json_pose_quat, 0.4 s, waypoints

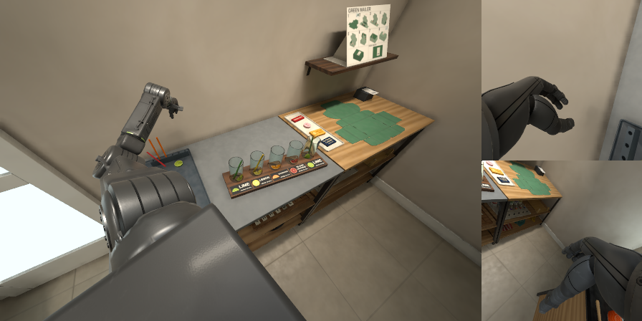R 387 -389 1310, 0 0 -100, 100 0 0, 81, tips 13 -10 103, 18 89 104, 3 90 105, -11 90 102, -24 88 86. L 296 798 1156, -9 29 -95, -69 -71 -15, 24, tips 13 -21 105, 20 -58 105, 5 -58 105, -8 -34 56, -18 -32 50. Base. Head 50 48. Camera 102 62 1586, 43 51 -74, 76 -64 0
{"right": {"position": [0.387, -0.389, 1.310], "rotation": [0.001, -0.707, -0.707, 0.000], "gripper": 0.081, "thumb": [0.013, -0.010, 0.103], "index": [0.018, 0.089, 0.104], "middle": [0.003, 0.090, 0.105], "ring": [-0.011, 0.090, 0.102], "little": [-0.024, 0.088, 0.086]}, "left": {"position": [0.296, 0.798, 1.156], "rotation": [0.120, -0.920, 0.362, 0.094], "gripper": 0.024, "thumb": [0.013, -0.021, 0.105], "index": [0.020, -0.058, 0.105], "middle": [0.005, -0.058, 0.105], "ring": [-0.008, -0.034, 0.056], "little": [-0.018, -0.032, 0.050]}, "base": [0.000, 0.000, 0.000], "head": [0.870, 0.839]}

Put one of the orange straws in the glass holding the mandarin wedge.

{"right": {"position": [0.387, -0.389, 1.311]}, "left": {"position": [0.183, 0.828, 1.072], "rotation": [0.001, -0.968, 0.249, 0.001], "thumb": [0.013, -0.022, 0.105], "index": [0.020, -0.057, 0.105], "middle": [0.005, -0.057, 0.105], "little": [-0.018, -0.033, 0.049]}}
